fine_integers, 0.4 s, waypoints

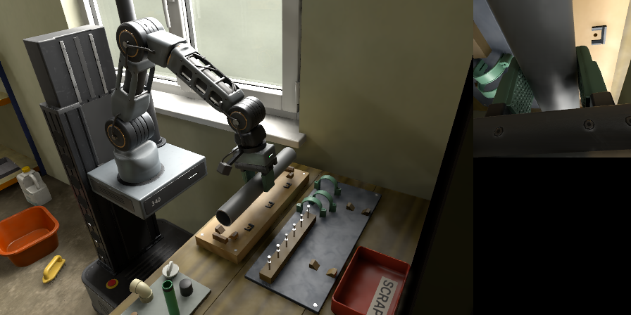R 525 37 84, 15 1 -99, -99 -5 -15, 45. Base. Camera 961 -568 612, -55 66 -51, 79 61 -7
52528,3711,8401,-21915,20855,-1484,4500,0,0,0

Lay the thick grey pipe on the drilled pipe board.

51694,3671,8080,-21931,20873,-1451,3877,1,0,0
